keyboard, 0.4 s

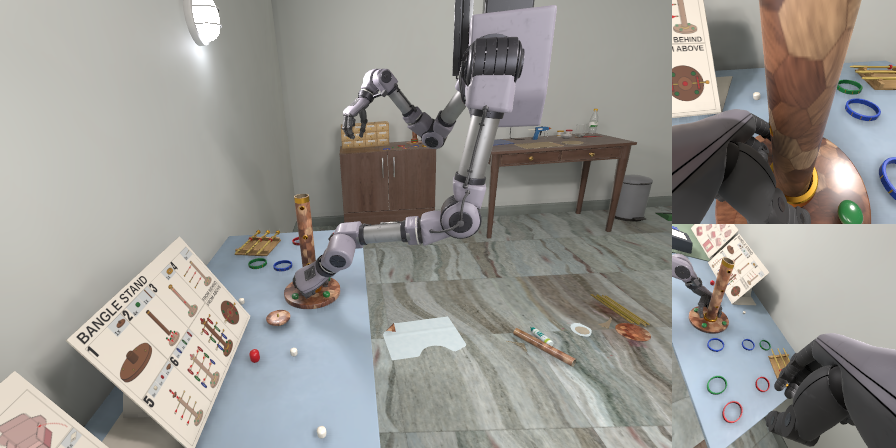R 65 207 1483, 0 100 0, -88 0 -47, 24, tips 15 27 124, 22 66 125, 5 66 125, -11 40 66, -27 37 59. L -120 591 1003, 3 83 55, 99 -9 8, 45, tips 15 -6 125, 24 -88 126, 5 -44 69, -11 -40 63, -27 -38 56. Base. Camera 1380, -3 36 93, 100 7 0

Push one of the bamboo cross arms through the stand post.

L> a1 r19 s13 z2 thumb 0 1 0 index 1 2 0 middle 0 0 3 ring 0 0 1 little 0 0 1
